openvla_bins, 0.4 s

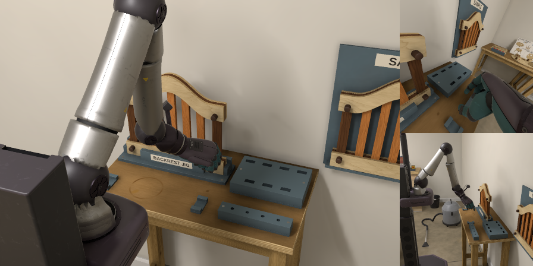R 23 87 1349, 17 56 81, 99 -8 -15, 16, tips 15 26 124, 15 69 126, 7 43 74, -10 40 66, -22 39 59. Base. Camera 1761, -2 -84 -54

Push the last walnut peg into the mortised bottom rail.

126 122 104 100 117 123 42 128 128 128 128 128 128 128 128 128 128 128 128 128 128 128 128 128 128
